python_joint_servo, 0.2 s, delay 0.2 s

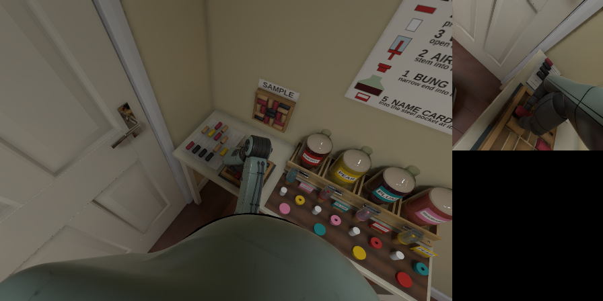R joints -9 7 116 19 -105 -64, 504 124 49, 11 -26 -96, 21 95 -24, 7, tips 19 38 149, 21 74 151, 8 54 76, -13 51 67. Torso joints 552. Base. Head 21 55. Camera 97 26 802, 54 21 -82, 36 -93 0
arm.servo_j([-0.163, 0.128, 2.017, 0.337, -1.838, -1.122])
arm.gripper.move(0.007)
arm.move_thumb(0.019, 0.038, 0.149)
arm.move_index(0.021, 0.074, 0.151)
arm.move_middle(0.008, 0.054, 0.076)
arm.move_ring(-0.013, 0.051, 0.067)
torso.move(0.552)
base.move(0.000, 0.000, 0.000)
head.move(0.372, 0.959)

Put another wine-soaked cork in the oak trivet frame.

arm.servo_j([-0.161, 0.125, 2.012, 0.337, -1.832, -1.128])
arm.gripper.move(0.000)
arm.move_thumb(0.020, 0.043, 0.148)
arm.move_index(0.022, 0.069, 0.150)
